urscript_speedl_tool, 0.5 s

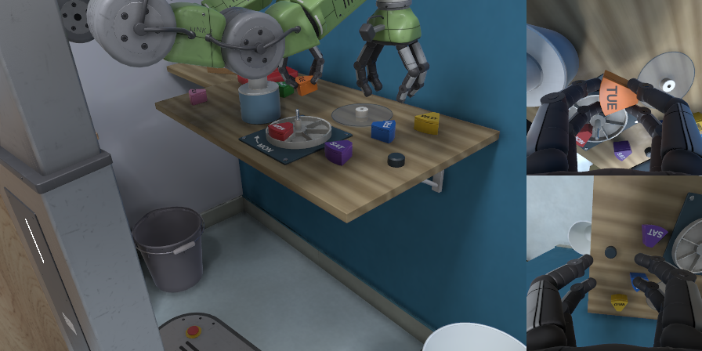R 214 296 825, 0 100 0, -72 0 70, 53, tips 18 -35 146, 18 34 147, -18 34 147, -18 -34 147. L 71 357 1129, 12 99 2, 99 -12 4, 32, tips 19 24 146, 18 -24 146, -18 -23 146, -18 24 146. Base. Camera 463, -4 49 87, 100 9 0

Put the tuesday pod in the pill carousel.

speedl(in_tool([0.001, 0.001, -0.001, 0.00, 0.00, 0.00]), a=5) # right
rq_move(147) # right
set_thumb([0.000, 0.000, 0.000]) # right
set_index([0.000, 0.000, 0.000]) # right
set_middle([0.000, 0.000, 0.000]) # right
set_ring([0.000, 0.000, 0.000]) # right
speedl(in_tool([-0.172, -0.135, -0.024, -0.19, -0.10, 0.60]), a=5) # left
rq_move(220) # left
set_thumb([0.000, 0.000, 0.000]) # left
set_index([0.000, 0.000, 0.000]) # left
set_middle([0.000, 0.000, 0.000]) # left
set_ring([0.000, 0.000, 0.000]) # left
set_base([0.000, 0.000, 0.000])
